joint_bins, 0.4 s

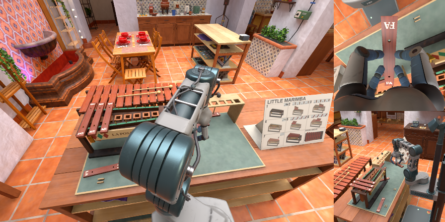R joints -49 82 -17 115 1 82 -54, 374 -12 255, 0 0 -100, 94 34 0, 44, tips 0 -32 156, 31 0 156, 0 31 157, -32 0 156. Torso joints 587. Base. Head -8 43. Camera 22 152 725, 73 -10 -68, -14 -99 0

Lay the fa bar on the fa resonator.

87 104 161 84 127 139 167 47 128 128 128 128 128 128 128 128 128 128 128 128 127 128 128 128 128 128
